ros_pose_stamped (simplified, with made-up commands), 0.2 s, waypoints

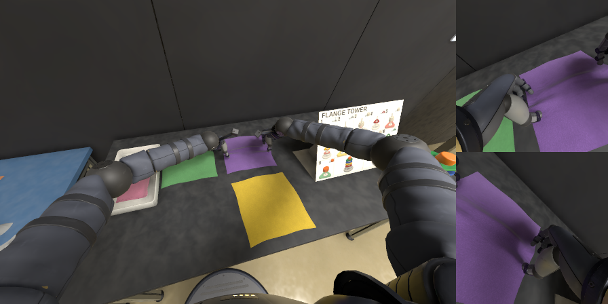R 675 -292 27, -1 -8 -100, 100 5 -2, 28, tips 15 17 124, 15 76 125, 7 43 74, -10 40 66, -21 39 59. L 664 -82 25, 0 -37 -93, -100 -5 2, 27, tips 15 -17 124, 15 -76 125, 6 -44 74, -10 -40 66, -22 -39 60. Base. Head -8 46. Camera 130 -11 580, 69 -10 -72, -14 -99 0
right_pose: {position: {x: 0.6750, y: -0.2920, z: 0.0274}, orientation: {x: 0.687, y: 0.725, z: -0.035, w: 0.024}}
right_gripper: {position: 0.0277}
right_thumb: {thumb_x: 0.0149, thumb_y: 0.0172, thumb_z: 0.1241}
right_index: {index_x: 0.0152, index_y: 0.0765, index_z: 0.1253}
right_middle: {middle_x: 0.0065, middle_y: 0.0433, middle_z: 0.0744}
right_ring: {ring_x: -0.0098, ring_y: 0.0399, ring_z: 0.0658}
right_little: {little_x: -0.0215, little_y: 0.0388, little_z: 0.0592}
left_pose: {position: {x: 0.6638, y: -0.0820, z: 0.0248}, orientation: {x: 0.712, y: -0.677, z: 0.131, w: 0.136}}
left_gripper: {position: 0.0275}
left_thumb: {thumb_x: 0.0152, thumb_y: -0.0174, thumb_z: 0.1242}
left_index: {index_x: 0.0153, index_y: -0.0762, index_z: 0.1255}
left_middle: {middle_x: 0.0062, middle_y: -0.0436, middle_z: 0.0741}
left_ring: {ring_x: -0.0102, ring_y: -0.0399, ring_z: 0.0658}
left_little: {little_x: -0.0215, little_y: -0.0387, little_z: 0.0597}
base: {forward: 0.0000, left: 0.0000, turn_left: 0.000}
head: {pan: -0.141, tilt: 0.802}

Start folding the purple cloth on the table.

right_pose: {position: {x: 0.6743, y: -0.2921, z: 0.0202}, orientation: {x: 0.690, y: 0.722, z: -0.036, w: 0.030}}
right_gripper: {position: 0.0269}
right_thumb: {thumb_x: 0.0148, thumb_y: 0.0173, thumb_z: 0.1241}
right_index: {index_x: 0.0153, index_y: 0.0764, index_z: 0.1261}
right_middle: {middle_x: 0.0065, middle_y: 0.0435, middle_z: 0.0737}
right_ring: {ring_x: -0.0099, ring_y: 0.0398, ring_z: 0.0658}
right_little: {little_x: -0.0209, little_y: 0.0396, little_z: 0.0583}
left_pose: {position: {x: 0.6651, y: -0.0823, z: 0.0186}, orientation: {x: 0.708, y: -0.680, z: 0.134, w: 0.134}}
left_gripper: {position: 0.0267}
left_thumb: {thumb_x: 0.0153, thumb_y: -0.0173, thumb_z: 0.1242}
left_middle: {middle_x: 0.0062, middle_y: -0.0431, middle_z: 0.0740}
left_ring: {ring_x: -0.0104, ring_y: -0.0399, ring_z: 0.0651}
left_little: {little_x: -0.0213, little_y: -0.0387, little_z: 0.0598}
base: {forward: 0.0001, left: 0.0000, turn_left: 0.000}
head: {pan: -0.129, tilt: 0.801}
